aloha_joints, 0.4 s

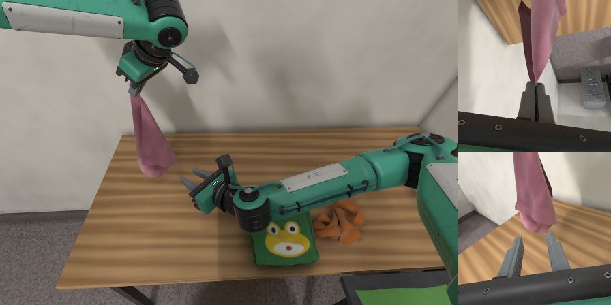R joints 73 28 -103 128 -8 -57 87, 496 79 971, 67 68 -31, 71 -70 -1, 33. L joints 125 24 -118 99 90 -98 -52, 623 198 1157, 28 54 -79, -89 46 0, 2. Torso joints 640. Base. Head -3 46. Camera 136 -4 1432, 69 -4 -72, -5 -100 0
[2.186, 0.425, -2.055, 1.728, 1.577, -1.712, -0.916, 0.02, 1.281, 0.496, -1.804, 2.226, -0.139, -0.987, 1.519, 0.30, 0.640, 0.000, 0.000, 0.000, -0.052, 0.800]

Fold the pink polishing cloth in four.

[2.150, 0.363, -2.058, 1.591, 1.680, -1.824, -0.740, 0.02, 1.281, 0.496, -1.804, 2.226, -0.139, -0.986, 1.519, 0.30, 0.640, 0.000, 0.000, 0.000, -0.053, 0.800]
